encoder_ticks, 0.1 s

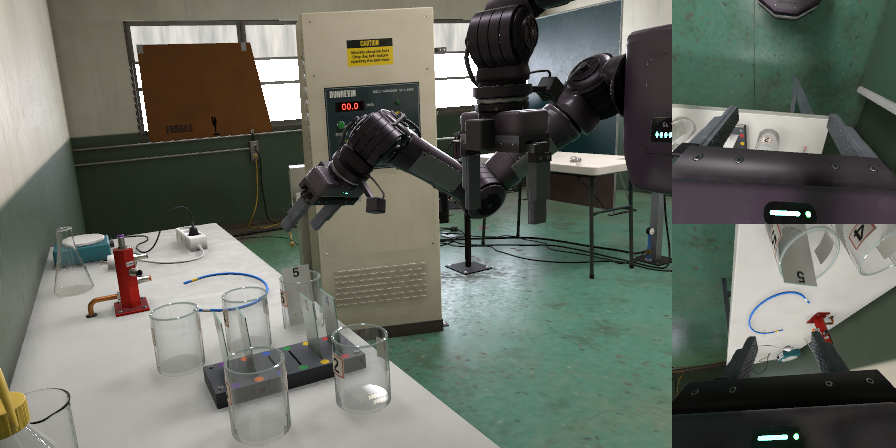R joints 42 25 -17 87 -44 -101 113, 657 -348 171, 43 -57 -70, 88 44 18, 66. L joints 121 7 -108 78 -84 32 158, 512 8 232, 0 0 -100, 0 100 0, 110. Torso joints 722. Camera 983 556 375, -39 -90 -21, -91 41 -7
2530,2329,1857,3038,1550,896,3334,66,3421,2129,823,2934,1094,2415,3842,110,722

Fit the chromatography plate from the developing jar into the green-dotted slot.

2609,2226,1917,2874,1623,830,3319,66,3421,2128,824,2935,1094,2416,3843,110,722
